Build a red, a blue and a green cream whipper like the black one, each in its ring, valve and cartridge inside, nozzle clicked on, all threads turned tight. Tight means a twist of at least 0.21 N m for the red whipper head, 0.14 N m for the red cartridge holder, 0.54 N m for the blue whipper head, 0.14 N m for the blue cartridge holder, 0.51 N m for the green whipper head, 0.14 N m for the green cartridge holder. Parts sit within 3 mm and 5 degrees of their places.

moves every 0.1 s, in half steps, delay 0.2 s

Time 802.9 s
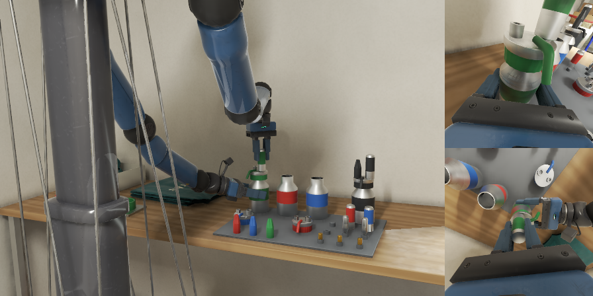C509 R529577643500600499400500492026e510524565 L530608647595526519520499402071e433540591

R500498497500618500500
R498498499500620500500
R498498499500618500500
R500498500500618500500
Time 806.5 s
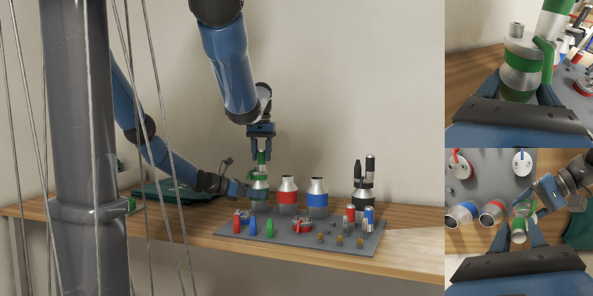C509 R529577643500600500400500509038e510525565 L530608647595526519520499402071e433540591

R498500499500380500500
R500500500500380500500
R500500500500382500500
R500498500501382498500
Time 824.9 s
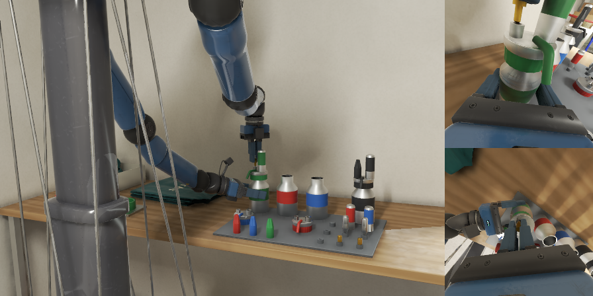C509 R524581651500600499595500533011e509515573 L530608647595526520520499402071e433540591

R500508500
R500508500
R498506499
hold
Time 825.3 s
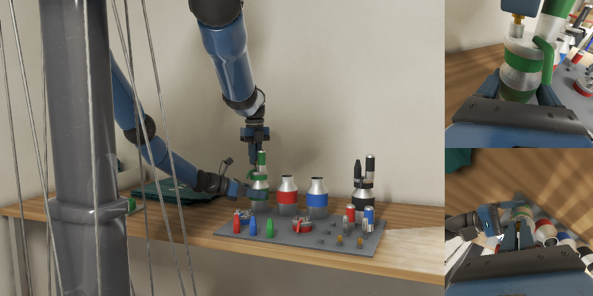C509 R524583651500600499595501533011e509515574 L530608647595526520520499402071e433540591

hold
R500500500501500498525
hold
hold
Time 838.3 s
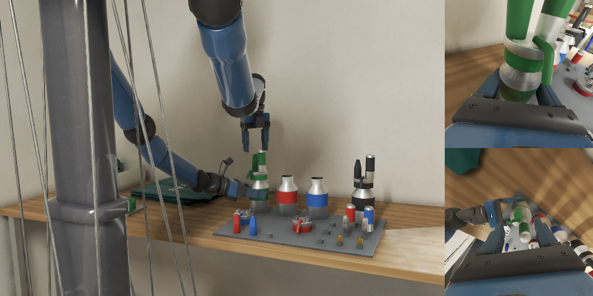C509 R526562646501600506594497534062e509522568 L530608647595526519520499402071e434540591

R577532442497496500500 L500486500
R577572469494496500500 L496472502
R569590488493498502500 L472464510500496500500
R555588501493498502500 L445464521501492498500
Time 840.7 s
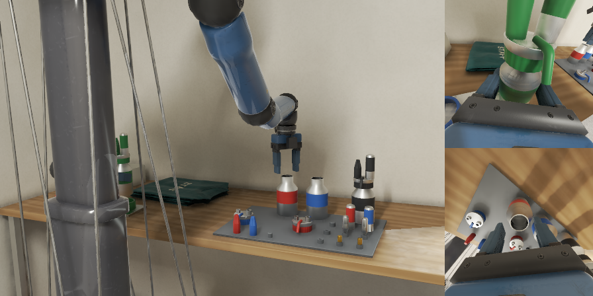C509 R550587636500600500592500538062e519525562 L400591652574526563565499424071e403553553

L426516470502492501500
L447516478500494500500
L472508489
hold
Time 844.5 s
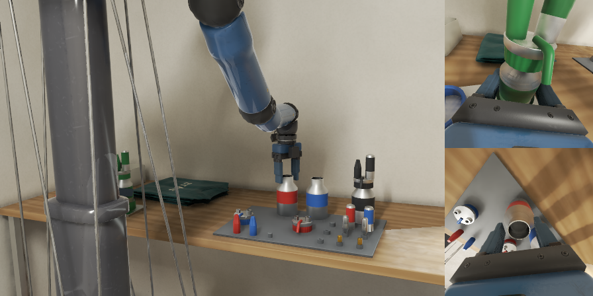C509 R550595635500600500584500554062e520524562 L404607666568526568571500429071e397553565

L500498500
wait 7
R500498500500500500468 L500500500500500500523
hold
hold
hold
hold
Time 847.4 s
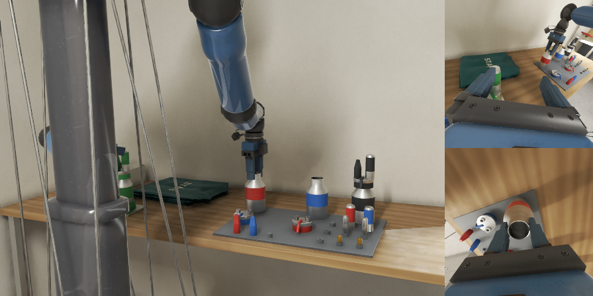C509 R523594644500600500557500582042e507524567 L411561644587527541542501409094e403553553

L610566495501528498500
L606576500500526500500
L605578501500524500500
L605576501500520500500
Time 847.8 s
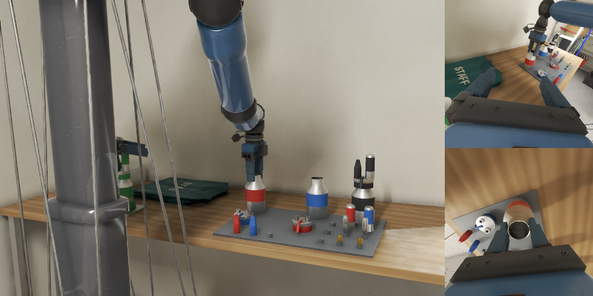C509 R523595644500600500557500582042e507524567 L438572641594526520520500402094e402553553

L609570503500512500500
L615564502
L618554502
L621546502
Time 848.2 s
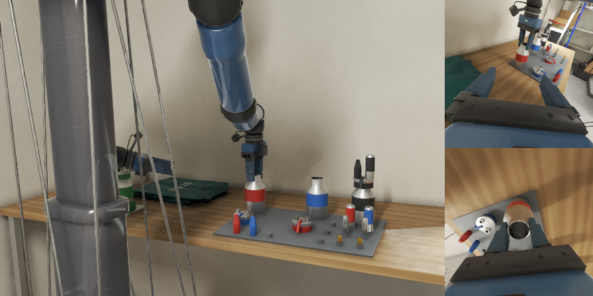C509 R523595644500600500557500582042e507524567 L458586642596526510510500401094e402553558

L626538501
L626532501
L618530499
L606528500
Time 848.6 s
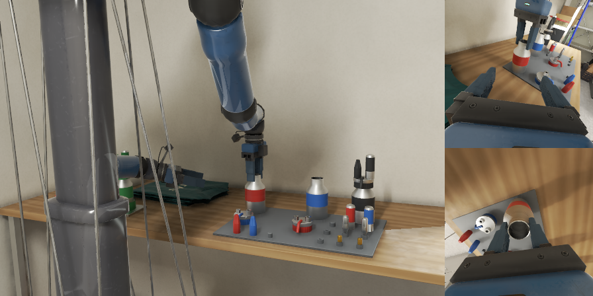C509 R523595644500600500557500582042e507524567 L485595642596526510510500401094e405553566

L584528501
L557524502
L528514501
hold
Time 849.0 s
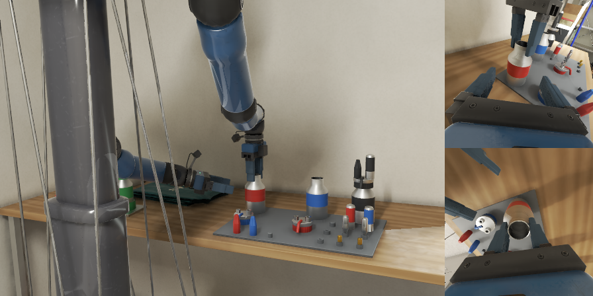C509 R523595644500600500557500582042e507524567 L505601642596526510511500401094e413551575

L501500498
hold
hold
R500498500500500500538
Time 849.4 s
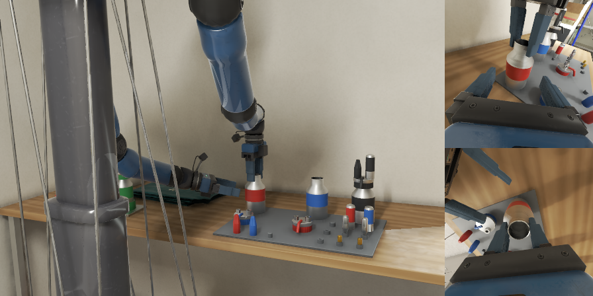C509 R523595644500600500557500582042e507524567 L507603642596526510511500401094e414550576

R500500500
hold
hold
hold
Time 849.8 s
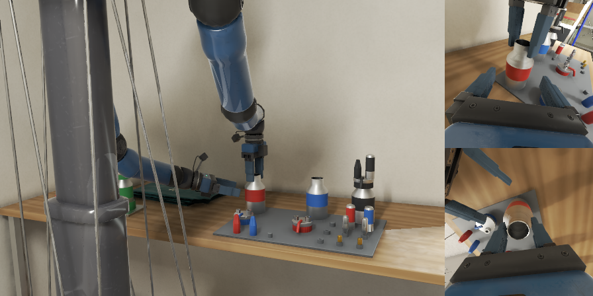C509 R523595644500600500557500582065e507523567 L508603642596526510511500401094e414550576

hold
hold
R500490500 L510502501
R498478499 L527508502
R509472487500504500500 L546512505
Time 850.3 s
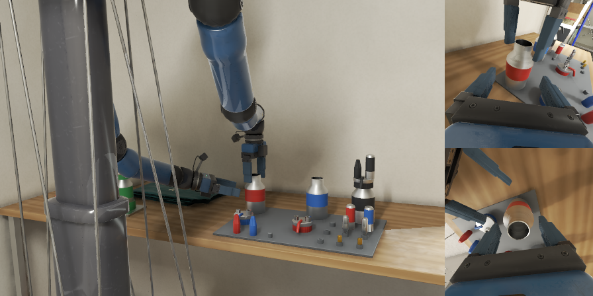C509 R523595644500600500557500582080e507524567 L508603642596526510511500401094e414550576

R522472469500514500500 L559516509
R540486442500526500500 L560516507
R557508417500534500500 L549512505
R564526402499538502500 L537508503
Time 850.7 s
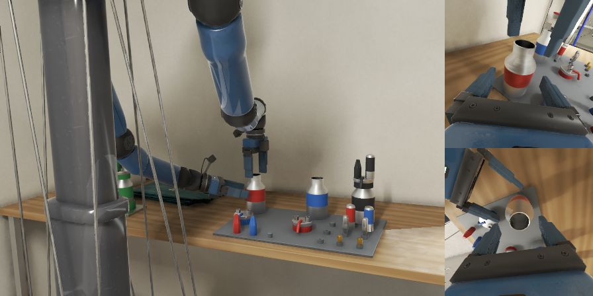C509 R526589640500600500563500578080e508530559 L518606643596526510511500401094e424546585

R567534399499542502500 L528506501
R567540399500542500500 L517504502
R566544401500542500500
R562546408500540500500
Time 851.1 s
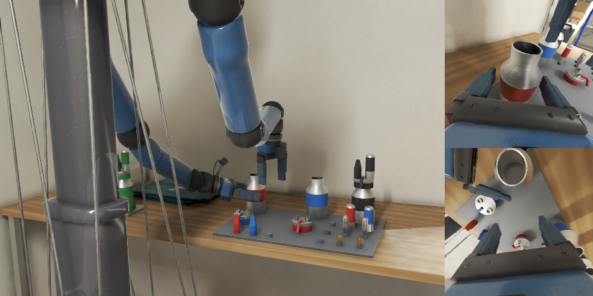C509 R540595618499600500583500555080e511542542 L526608644596526510511500401094e431541591

R557546417498536499500
R545544433498530499500
R531540453500524500500
R515528473500514500500
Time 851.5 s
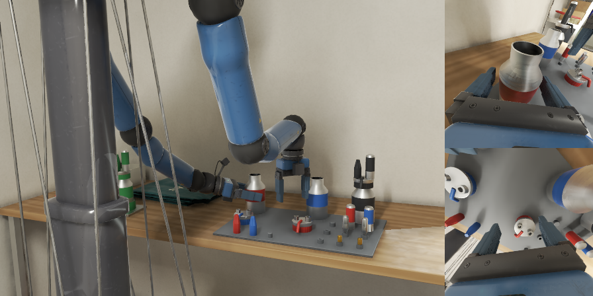C509 R552605599499600500596501529080e512547529 L526608644596526510511500401094e431541591

R506512490498506499500
hold
hold
L500500500500500500466
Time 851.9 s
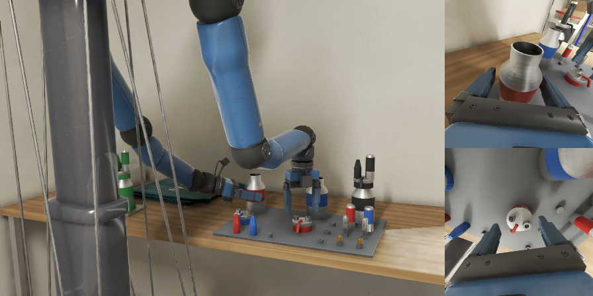C509 R556610594499600500598501520080e512548527 L526608644596526510511500401094e431541591

hold
hold
hold
hold
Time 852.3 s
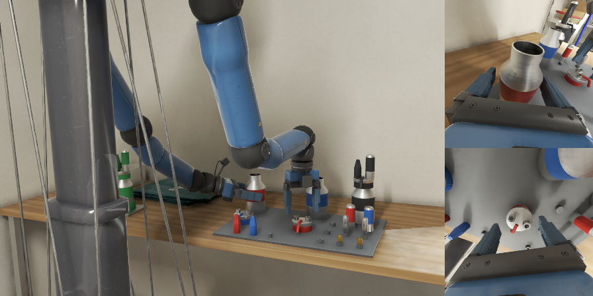C509 R556610594500600500598500520080e512548527 L526608644596526510511500401081e431541591

hold
hold
R500510500
R501524498
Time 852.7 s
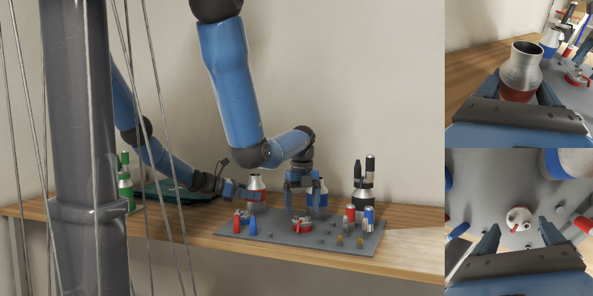C509 R556610594500600500598500520080e512548527 L526608644596526510511500401071e431541591

R501534498501500498500
R501536498
R498532499
R500524500
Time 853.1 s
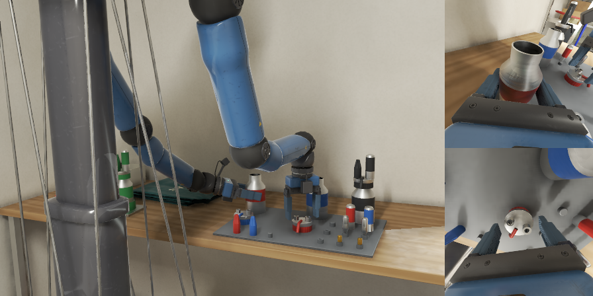C509 R556617593500600500598500520080e512548527 L526608644596526510511500401071e431541591

R500514500
hold
hold
R500500500500500500471
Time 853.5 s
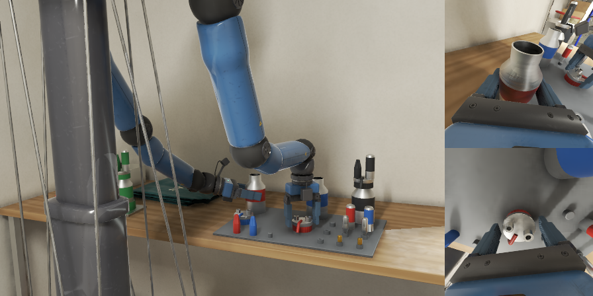C509 R556620593500600500598500520080e512547528 L526608644596526510511500401071e431541591

hold
hold
hold
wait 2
R500498500
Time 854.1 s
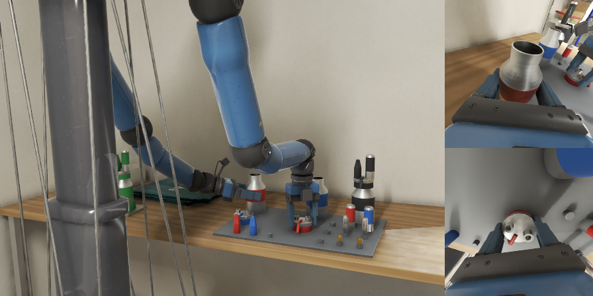C509 R556620593500600500598500520062e512547528 L526608644596526510511500401071e431541591

R500490500
R500476500
R499462502500484500500
R496450505500456500500
R491448511500430500500
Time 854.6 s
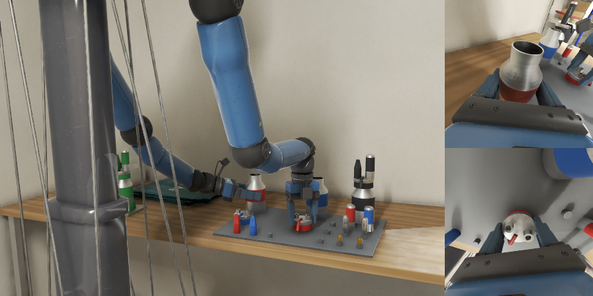C509 R556617593500600500598500522062e512548527 L526608644596526510511500401071e431541591

R486450519497410500500
R481452528497398500500
R478456534500396500500
R477460536500396500500
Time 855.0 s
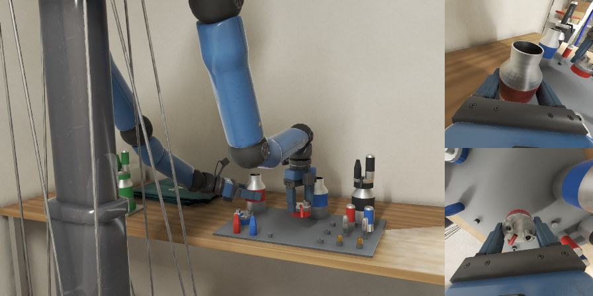C509 R554606597500600500570500571062e512547529 L526608644596526510511500401071e431541591

R474464536499396502500
R474464539500394500500
R474466539500394500500
R473468540500396500500
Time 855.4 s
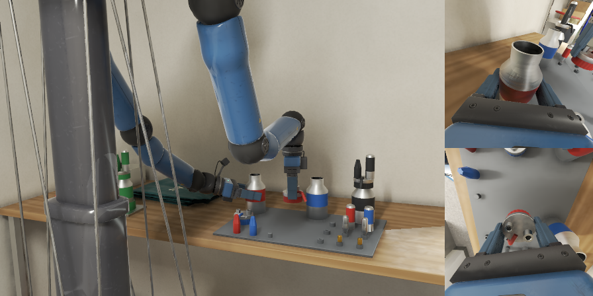C509 R549597605500600500498500600062e512545535 L526608644596526510511500401071e431541591

R472470542499396502500
R472470542500396500500
R472472542500396500500
R472474542500396500500
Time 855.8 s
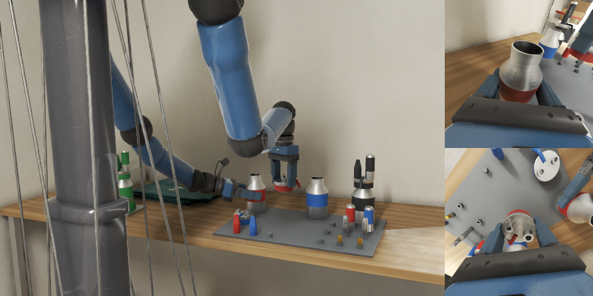C509 R543590614500600500427500569062e511542542 L526608644596526510511500401071e431541591

R470474543500396500500
R469476545500396500500
R469478545500396500500
R469480545502396501500
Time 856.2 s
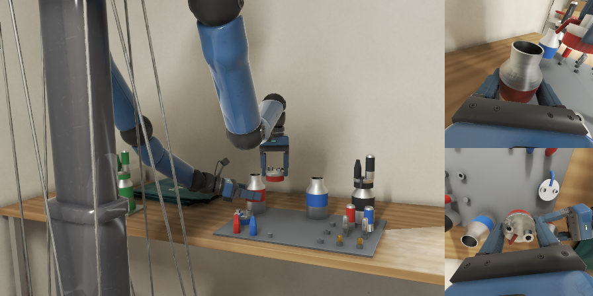C509 R536585623501600500400501496062e510537550 L526608644596526510511500401071e431541591

R471482546502396501500
R469484547500396500500
R468488546500396500500
R469498545500400500500
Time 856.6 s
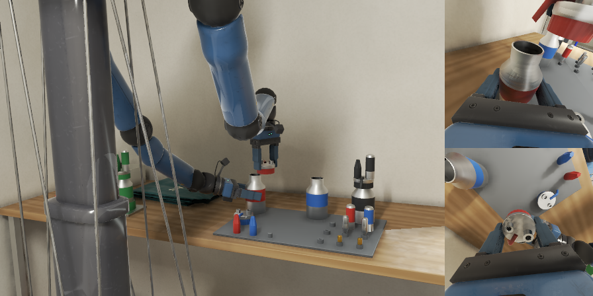C509 R529581635500600500440500420062e509531558 L526608644596526510511500401071e431541591

R473508540500404500500
R481516528502424501500
R491520513503454500500
R497516503503478500500
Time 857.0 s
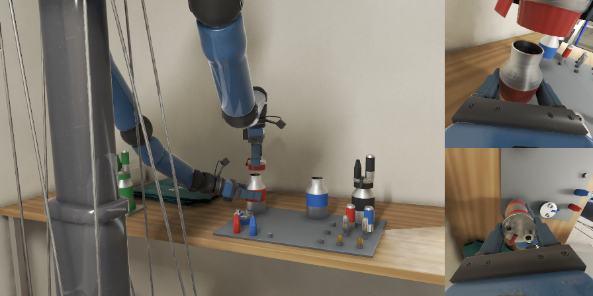C509 R524582643500600499500499400062e508525565 L526608644596526510511500401071e431541591

R498508499500492500500
R501500498500498500500
R500498500
hold
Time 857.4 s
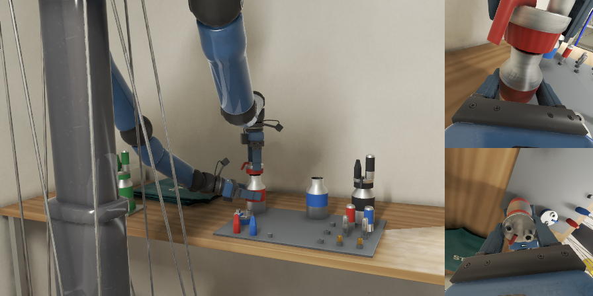C509 R523585644500600500515500401062e507525566 L526608644596526510511500401071e431541591

R500502500
R501504498498498499500
R501506498
R501510498500498500500
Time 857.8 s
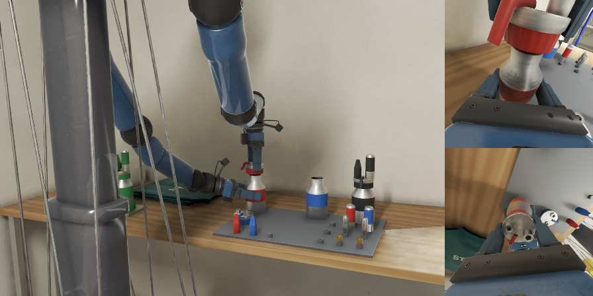C509 R523585644500600500515500401062e507525566 L526608644596526510511500401071e431541591

R501512498
R498510499
R500508500
R500508500
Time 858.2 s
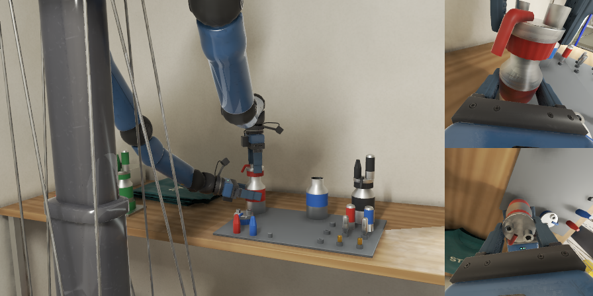C509 R523588644500600500517500401062e507525566 L526608644596526510511500401071e431541591

R500506500
hold
hold
R500504500500550500500
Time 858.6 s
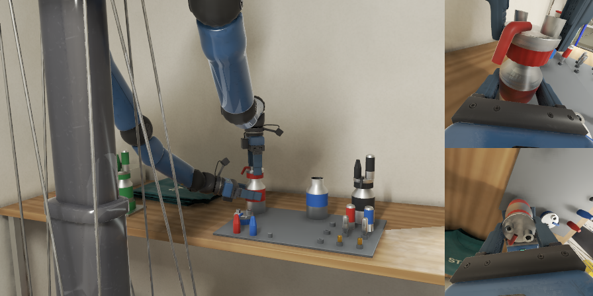C509 R523589644500600500517500401062e507524566 L526608644596526510511500401071e431541591

R501504498500598500500
R501504498500616500500
R500504500500618500500
R500504500500618500500
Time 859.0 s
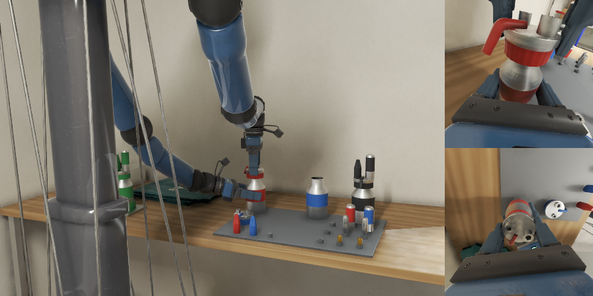C509 R523589644500600500450500413062e508524566 L526608644596526510511500401071e431541591

R498504499500618500500
R498504499500618500500
R498504499500618500500
R500504500500618500500
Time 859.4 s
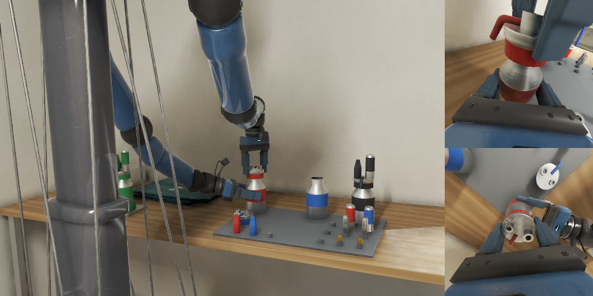C509 R523589644500600500404500472062e508524566 L526608644596526510511500401071e431541591

R500504500500620500500
R500504500501618498500
R498504499501618498500
R500504500500618500500
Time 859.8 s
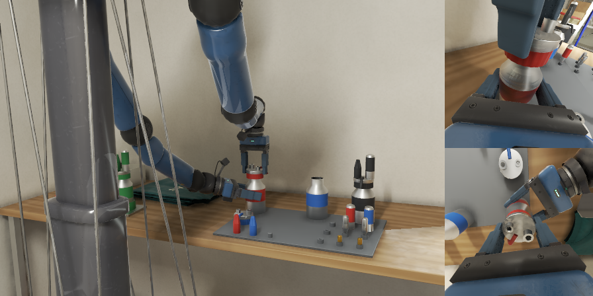C509 R523589644500600500418500557062e507524566 L526608644596526510511500401071e431541591

R500504500500618500500
R500504500500618500500
R500504500501618498500
R500504500500618500500
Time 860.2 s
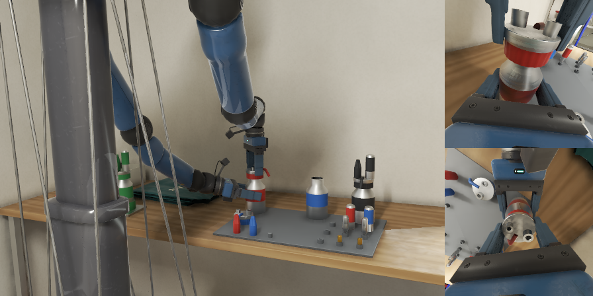C509 R523589644500600500503500600062e508524566 L526608644596526510511500401071e431541591

R500504500500620500500
R500504500500618500500
R500504500500618500500
R500504500500618500500
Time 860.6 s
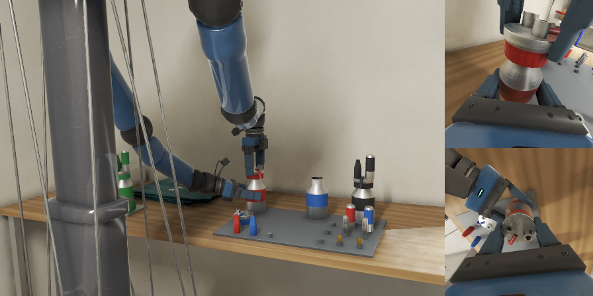C509 R523589644500600500579500561062e507524566 L526608644596526510511500401071e431541591

R500504500500610500500
R500504500500570500500
hold
hold
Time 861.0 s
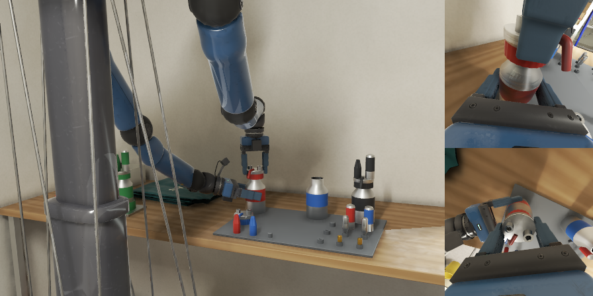C509 R523589644500600500600500503062e508524566 L526608644596526510511500401071e431541591

hold
R500498500
hold
hold
hold
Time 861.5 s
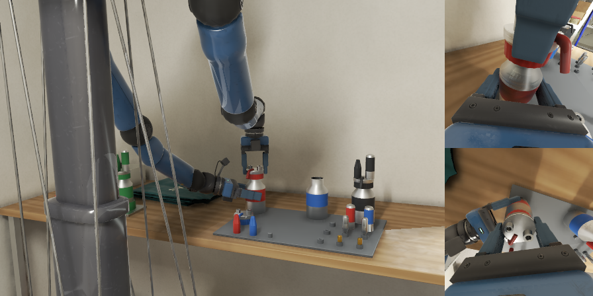C509 R523589644500600500600500502062e507525566 L526608644596526510511500401071e431541591

R500500500500500500516
hold
hold
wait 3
R498494499500496500500
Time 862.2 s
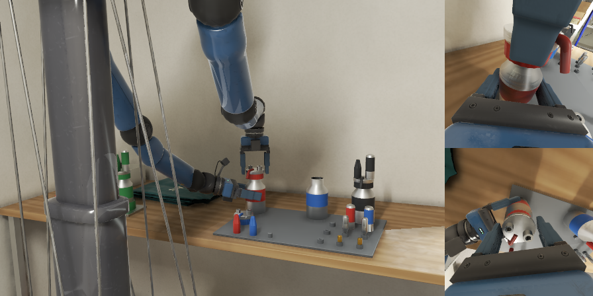C509 R523589644500600500600500502078e508524566 L526608644596526510511500401071e431541591

R498484499500488500500
R500476500500480500500
R500470500500478500500
R500474500500462500500
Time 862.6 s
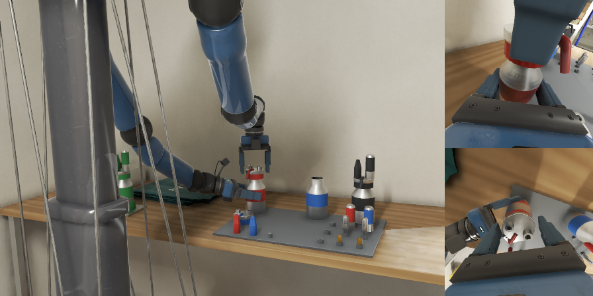C509 R523587644500600500600500508078e507525566 L526608644596526510511500401071e431541591

R500486500500426500500
R498496499500398500500
R500498500500388500500
R500500500500386500500
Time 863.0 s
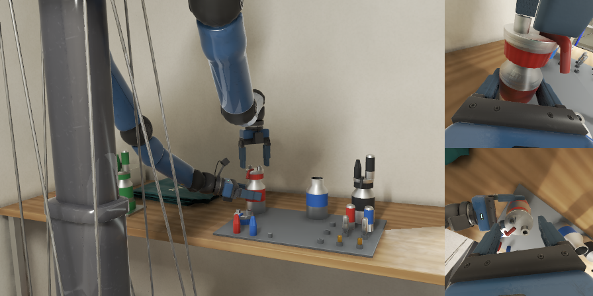C509 R523583644500600500582500558078e507525566 L526608644596526510511500401071e431541591

R500500500500386500500
R500500497500384500500
R498498499500384500500
R500498500500386500500
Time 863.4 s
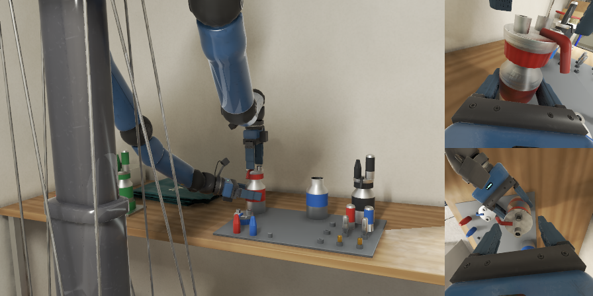C509 R523583644500600500519500598078e507525566 L526608644596526510511500401071e431541591

R500498500500386500500
R500500500500386500500
R500500500500384500500
R500498500500384500500
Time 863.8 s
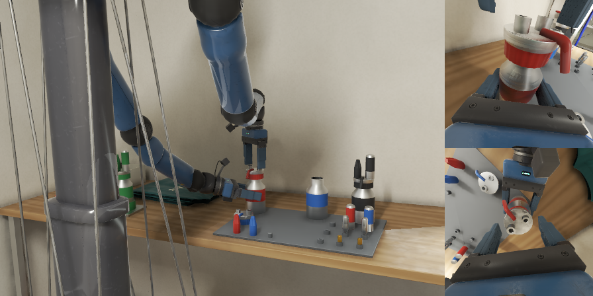C509 R523583644500600500438500578078e507525566 L526608644596526510511500401071e431541591

R500498497500386500500
R498500499500386500500
R500500500500386500500
R500498500500386500500
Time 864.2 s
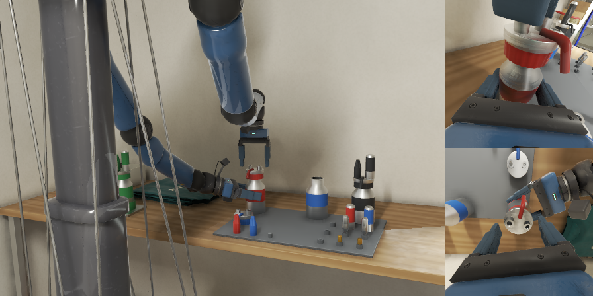C509 R523583644500600500400500502078e507525566 L526608644596526510511500401071e431541591

R500498500500384500500
R500500500500384500500
R500500500500386500500
R500500497500386500500
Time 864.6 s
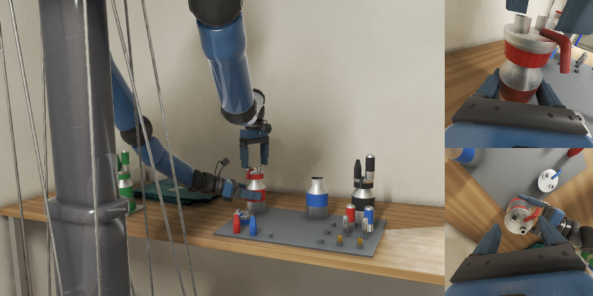C509 R523583644500600500443500418078e507524566 L526608644596526510511500401071e431541591

R500498497500384500500
R500504500500384500500
R500516500500386500500
R500526500500384500500
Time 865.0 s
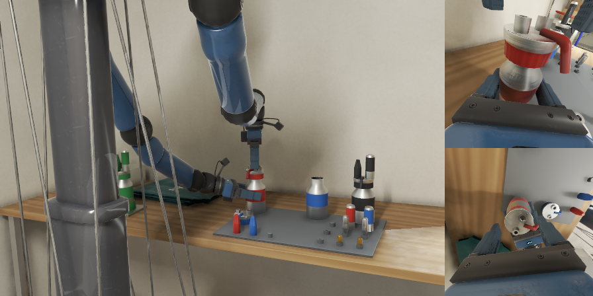C509 R523583644500600500515500401078e507524566 L526608644596526510511500401071e431541591

R498530499500384500500
R500524500502402501500
R500512500502448501500
R500502500500486500500
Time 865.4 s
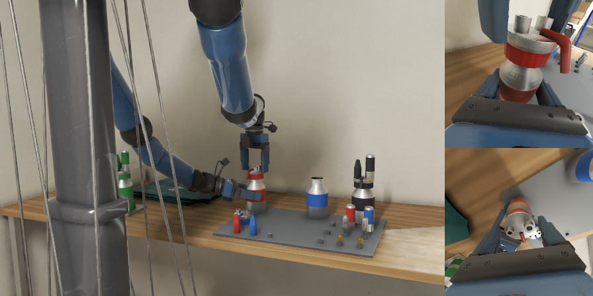C509 R523588644500600500585500447078e507524566 L526608644596526510511500401071e431541591

hold
hold
R498500499500500500474
hold
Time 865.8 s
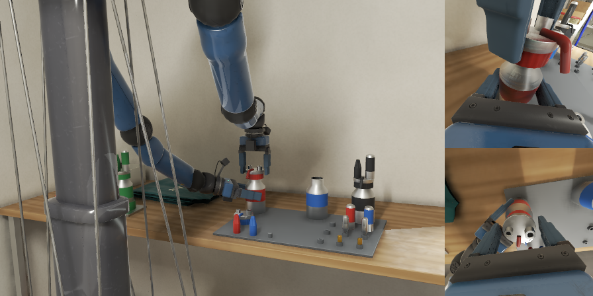C509 R523589644500600500591500459078e507524566 L526608644596526510511500401071e431541591

hold
R501498498
R500498500
hold
R500498500500518500500
